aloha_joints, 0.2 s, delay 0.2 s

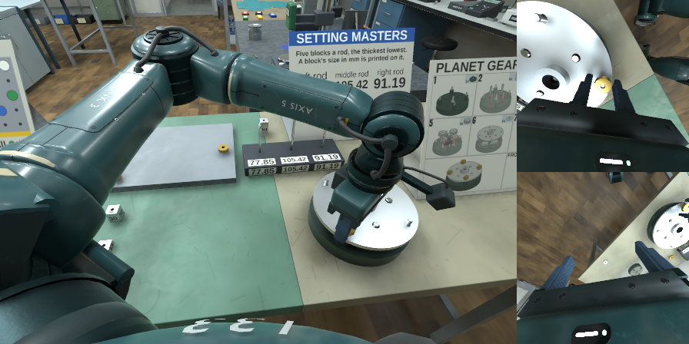R joints -16 134 39 100 -46 96 -147, 382 -291 335, 0 0 -100, 0 100 0, 110. L joints 95 22 -96 107 -87 85 -21, 393 32 79, 1 -1 -100, -96 27 -1, 37. Torso joints 370. Base. Head 30 43. Camera 100 42 443, 63 37 -69, 51 -86 0
[1.663, 0.391, -1.669, 1.871, -1.513, 1.479, -0.369, 0.34, -0.276, 2.341, 0.674, 1.737, -0.795, 1.675, -2.558, 1.00, 0.370, 0.000, 0.000, 0.000, 0.532, 0.756]

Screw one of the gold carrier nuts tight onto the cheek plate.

[1.682, 0.389, -1.691, 1.874, -1.505, 1.460, 0.489, 0.34, -0.277, 2.340, 0.673, 1.740, -0.796, 1.673, -2.558, 1.00, 0.371, 0.000, 0.000, 0.000, 0.531, 0.755]
